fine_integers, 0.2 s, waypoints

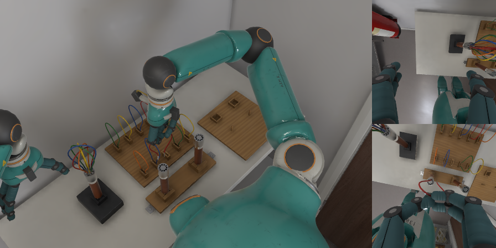R 356 -113 312, 1 1 -100, 26 -97 -1, 0, tips 0 -7 129, 12 4 130, -12 3 130. L 431 209 352, 2 1 -100, 0 -100 -1, 126, tips 0 75 145, 12 -74 147, -12 -74 147. Base. Camera -105 275 1155, 42 -43 -80, -72 -70 0
35645,-11269,31243,-31074,-4075,-226,0,0,-725,12885,1151,379,13020,-1152,322,12987,43055,20866,35217,-31327,-13,-265,12610,0,7514,14545,1151,-7404,14656,-1151,-7404,14655,0,0,0

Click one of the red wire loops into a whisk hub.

34605,-10441,31107,-30675,-6541,-152,0,0,-547,12751,1152,177,12935,-1151,271,12951,43008,20900,35176,-31325,-11,-256,12610,0,7514,14545,1152,-7404,14656,-1151,-7404,14655,-13,-19,-1
